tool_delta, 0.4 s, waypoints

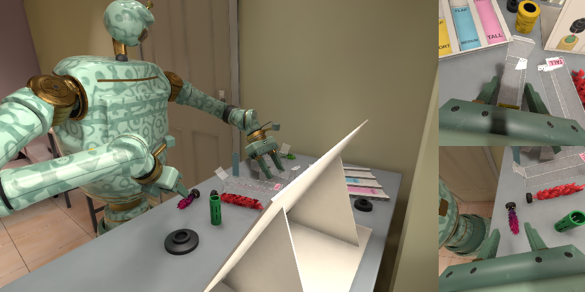R -135 308 586, 29 74 61, 90 1 -43, 52. L 176 339 752, 40 80 -45, -75 1 -66, 56. Base. Camera 1178, -1 30 95, 100 4 0

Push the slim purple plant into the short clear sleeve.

R498501510500500500497 L498500502500500500497 B500500500
